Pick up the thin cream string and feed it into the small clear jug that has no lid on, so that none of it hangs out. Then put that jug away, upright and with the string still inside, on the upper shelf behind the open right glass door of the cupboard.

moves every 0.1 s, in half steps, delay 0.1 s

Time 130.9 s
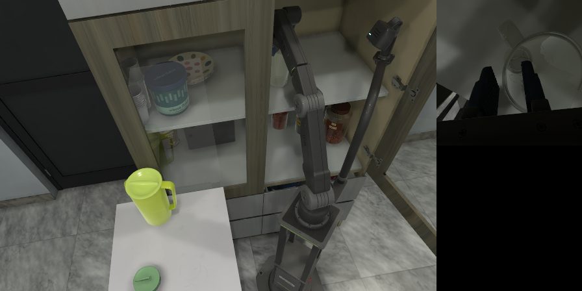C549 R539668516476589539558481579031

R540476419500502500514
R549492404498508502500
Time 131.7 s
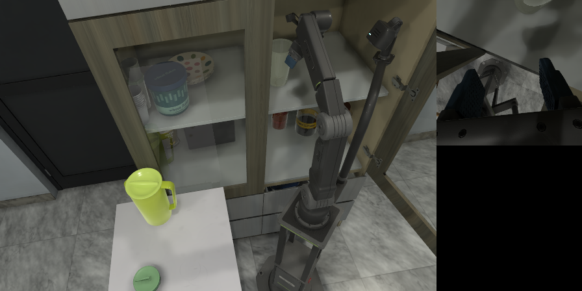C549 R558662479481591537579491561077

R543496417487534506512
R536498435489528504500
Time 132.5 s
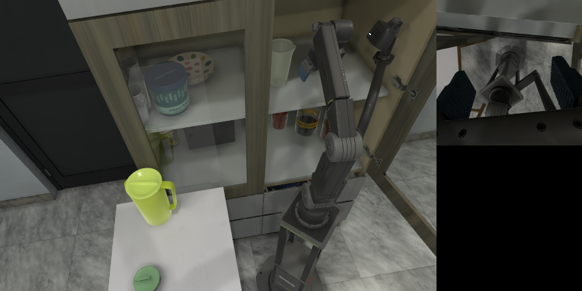C549 R567661461486593533592500540094

hold
hold
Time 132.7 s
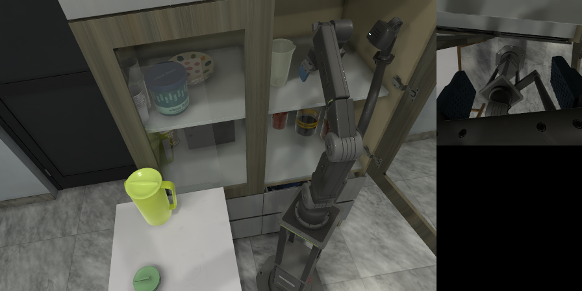C549 R567661461486593533592500540094

hold
hold
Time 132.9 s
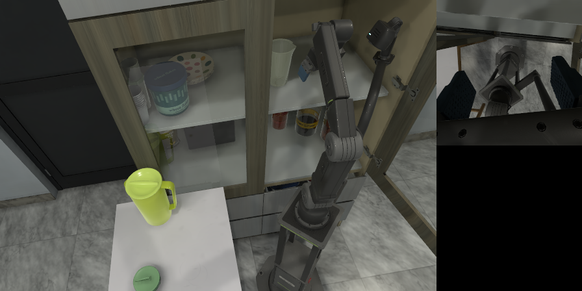C549 R567661461486593533592500540094

hold
hold
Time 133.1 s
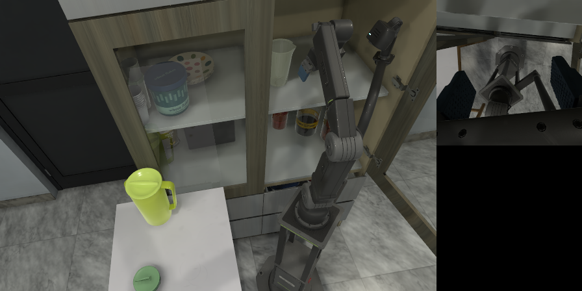C549 R567661461486593533592500540094

done
